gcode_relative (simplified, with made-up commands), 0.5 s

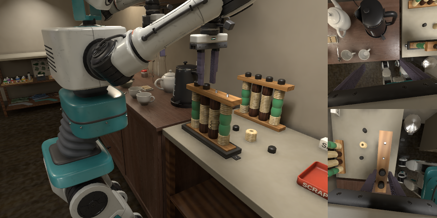R 416 -200 238, 0 0 -100, -99 13 0, 43. L 400 141 314, 0 0 -100, 0 -100 0, 128. Base. Camera -153 -771 443, 51 78 -37, 83 -56 -2

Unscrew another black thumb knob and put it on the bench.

T1 G91 G1 X-1.3 Y0.5 Z-15.1 A-0.1 B-0.3 C-0.2 S2.6
